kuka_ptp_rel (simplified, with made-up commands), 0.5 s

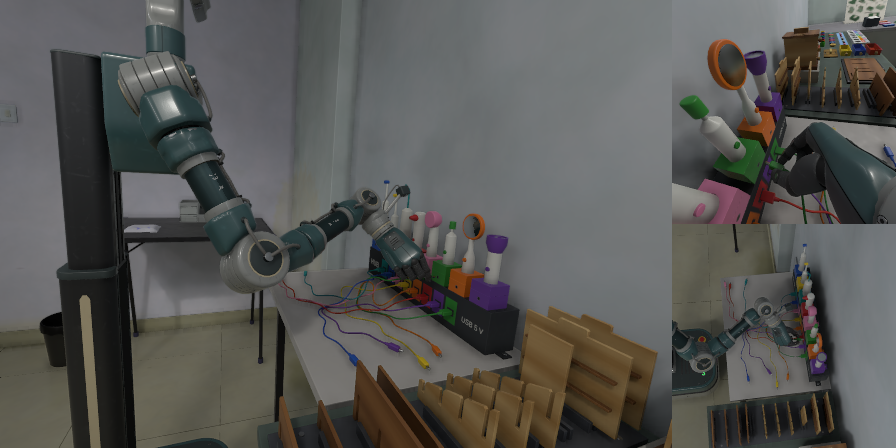R joints 25 19 -29 96 -17 -95 130, 619 -207 117, 65 7 -76, -5 -99 -14, 0, tips 18 36 125, 16 58 126, 7 44 66, -10 42 59, -21 41 53. Torso joints 770. Base. Camera 153 -821 355, 35 92 -17, 94 -34 6

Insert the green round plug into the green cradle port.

PTP_REL {A1 0.80, A2 2.82, A3 1.10, A4 0.52, A5 7.76, A6 3.10, A7 -9.09}
GRIP(0.0)
SET_index({index_x 0.1, index_y -1.5, index_z -0.5})
